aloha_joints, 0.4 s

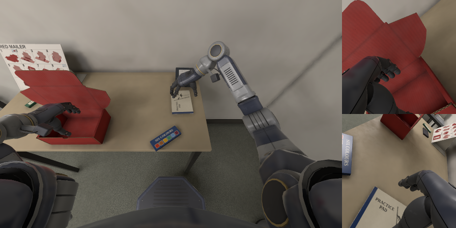R joints 21 64 -48 67 81 -95 -57, 536 -68 869, -1 1 -100, -4 100 1, 96, tips 15 -12 123, 21 101 126, 4 106 125, -12 107 122, -28 105 102. L joints 97 36 -45 126 59 -99 -12, 356 397 902, 17 0 -99, -99 1 -17, 80, tips 15 1 125, 21 -94 125, 4 -95 125, -13 -94 122, -27 -95 107. Torso joints 468. Base. Head 0 55. Camera 105 1 1318, 57 0 -82, 0 -100 0
[1.684, 0.621, -0.778, 2.194, 1.024, -1.724, -0.203, 0.84, 0.015, 0.001, 0.125, 0.021, -0.094, 0.125, 0.004, -0.095, 0.125, -0.013, -0.094, 0.122, -0.027, -0.095, 0.107, 0.370, 1.122, -0.840, 1.176, 1.411, -1.653, -0.992, 1.00, 0.015, -0.012, 0.123, 0.021, 0.101, 0.126, 0.004, 0.106, 0.125, -0.012, 0.107, 0.122, -0.028, 0.105, 0.102, 0.468, 0.000, 0.000, 0.000, -0.002, 0.961]

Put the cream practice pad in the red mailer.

[1.686, 0.620, -0.777, 2.196, 1.027, -1.726, -0.203, 0.84, 0.015, 0.001, 0.125, 0.021, -0.095, 0.125, 0.004, -0.095, 0.125, -0.013, -0.095, 0.122, -0.027, -0.096, 0.107, 0.258, 1.172, -0.826, 0.857, 1.387, -1.562, -1.194, 1.00, 0.015, -0.012, 0.123, 0.021, 0.105, 0.124, 0.004, 0.106, 0.126, -0.012, 0.106, 0.122, -0.028, 0.105, 0.102, 0.468, 0.000, 0.000, 0.000, -0.002, 0.961]
